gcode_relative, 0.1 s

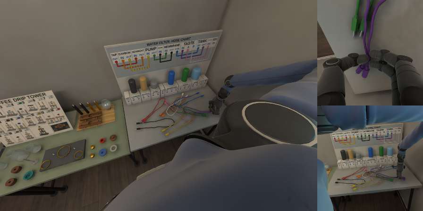R 331 -826 34, 0 0 -100, 85 -53 0, 0, tips 0 -16 159, 15 8 161, -15 7 160. Base. Head -34 52. Camera 114 -54 904, 51 -35 -79, -57 -82 0

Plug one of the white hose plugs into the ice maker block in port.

G91 G1 X-5.0 Y1.9 Z-7.6 A-0.1 B0.0 C-0.8 S0.0
